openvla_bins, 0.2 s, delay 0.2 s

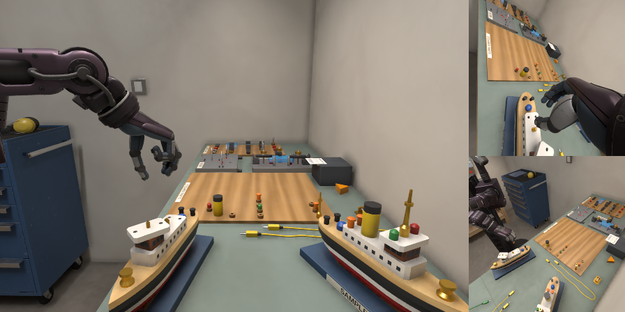R -144 28 504, 2 96 27, 78 -19 60, 27, tips 13 20 104, 20 59 106, 5 59 105, -8 34 56, -18 33 50. Base. Camera 357, -1 -97 -26

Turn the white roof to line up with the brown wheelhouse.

128 128 128 128 128 128 85 128 128 128 128 128 128 128 128 128 128 128 128 128 128 128 109 111 128
